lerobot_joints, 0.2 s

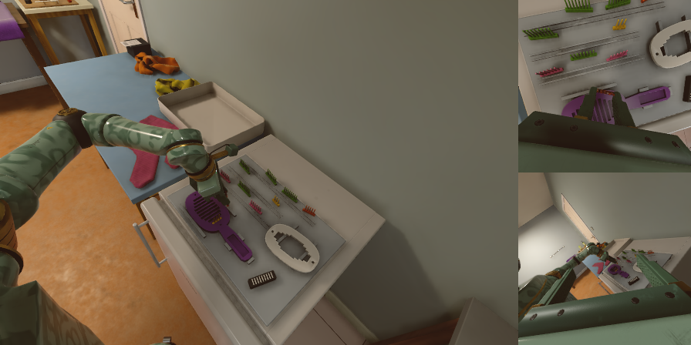R joints 21 56 20 128 -70 70 -29, 384 -195 335, 31 95 -5, 87 -30 -39, 110. L joints 77 66 -67 123 -140 96 8, 474 308 74, 37 -11 -92, -30 -95 0, 29. Torso joints 275. Camera 300 -51 613, 42 53 -74, 84 -54 10
{"right_j1.pos": 21.5, "right_j2.pos": 56.1, "right_j3.pos": 19.9, "right_j4.pos": 127.7, "right_j5.pos": -70.3, "right_j6.pos": 69.9, "right_j7.pos": -29.0, "right_grip.pos": 100, "left_j1.pos": 76.5, "left_j2.pos": 66.2, "left_j3.pos": -66.6, "left_j4.pos": 122.9, "left_j5.pos": -139.9, "left_j6.pos": 96.2, "left_j7.pos": 7.9, "left_grip.pos": 26, "t1.pos": 275.3}

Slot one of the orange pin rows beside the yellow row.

{"right_j1.pos": 21.7, "right_j2.pos": 56.2, "right_j3.pos": 19.7, "right_j4.pos": 127.6, "right_j5.pos": -70.3, "right_j6.pos": 69.9, "right_j7.pos": -29.0, "right_grip.pos": 100, "left_j1.pos": 75.1, "left_j2.pos": 70.0, "left_j3.pos": -65.0, "left_j4.pos": 121.5, "left_j5.pos": -126.4, "left_j6.pos": 89.0, "left_j7.pos": -16.6, "left_grip.pos": 19, "t1.pos": 275.3}
